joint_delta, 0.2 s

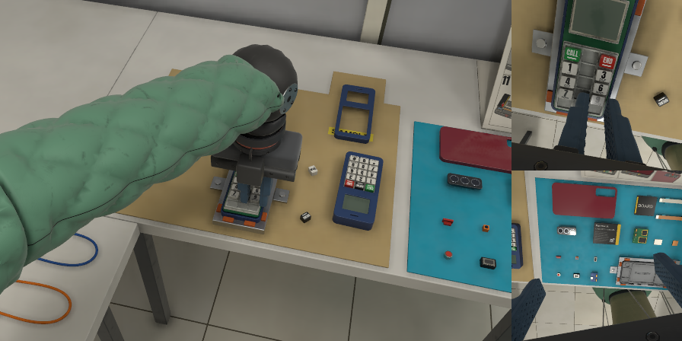R joints 92 20 -70 113 -80 108 -85, 593 82 1110, 0 0 -100, 0 -100 0, 110. L joints -27 103 12 125 90 -70 23, 557 500 849, 0 0 -100, -30 -95 0, 17. Torso joints 580. Base. Camera 98 547 1458, 64 -7 -77, -8 -100 2

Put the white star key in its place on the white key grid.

R500501500500500500499500 L478532524483528514515500 B500500500
